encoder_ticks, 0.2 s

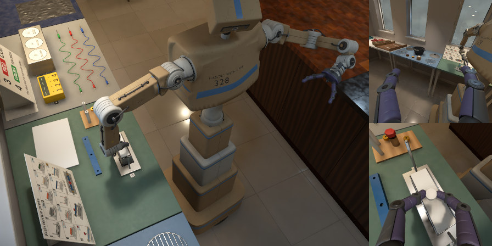R joints 12 89 -99 89 -37 23 32, -121 -503 107, -51 40 -76, 62 78 0, 17, tips 0 -16 146, 0 18 146. L joints 15 63 8 95 -78 51 136, 348 301 449, 17 -97 -14, -96 -20 19, 126, tips 0 75 146, 0 -74 147. Torso joints 725. Base. Camera 864 -828 1528, -50 37 -78, 57 82 3
2186,3058,927,3062,1628,2315,2408,17,0,-16,146,0,18,146,2222,2765,2134,3134,1157,2631,3599,126,0,75,146,0,-74,147,725,0,0,2048

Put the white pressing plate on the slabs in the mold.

2183,3045,926,3051,1633,2315,2410,3,0,3,137,0,-10,133,2222,2765,2134,3134,1157,2631,3599,126,0,75,146,0,-74,147,725,0,0,2048
